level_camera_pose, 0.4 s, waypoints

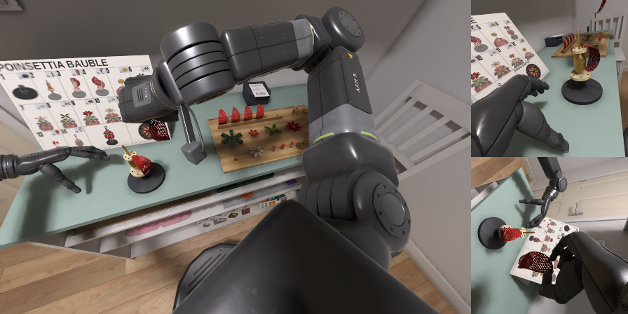R -165 252 285, -14 79 60, -98 -3 -20, 12, tips 17 27 106, 18 64 108, 6 44 68, -10 41 61, -21 40 55. L -414 446 249, 53 84 -1, -46 29 -84, 96, tips 15 12 123, 21 -106 124, 4 -106 125, -13 -107 122, -28 -104 102. Base. Head -43 49. Camera 1307, 6 80 60, 100 -7 0
R459563321486579560402497480012t500500500i500500500m500500500r500500500l500500500 L397612312553584499454529416096t500500500i500500500m500500500r500500500l500500500 B500500500 E500500

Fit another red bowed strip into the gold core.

R437573302491579560401499487010t500501499i500498499l501500500 L396612312
